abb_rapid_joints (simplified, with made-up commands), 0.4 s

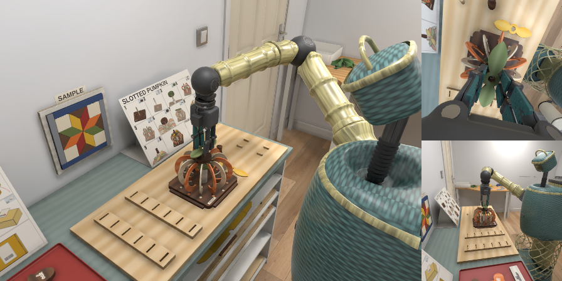R joints 123 34 82 116 -62 -88 -9, 573 -13 198, 1 1 -100, -100 2 -1, 30. Torso joints 462. Camera 37 721 803, 48 -69 -54, -82 -58 2
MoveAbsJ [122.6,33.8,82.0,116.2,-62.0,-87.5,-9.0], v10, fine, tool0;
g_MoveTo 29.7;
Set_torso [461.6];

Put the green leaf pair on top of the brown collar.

MoveAbsJ [122.2,33.8,81.3,116.6,-62.2,-86.8,-8.5], v30, fine, tool0;
g_MoveTo 0.0;
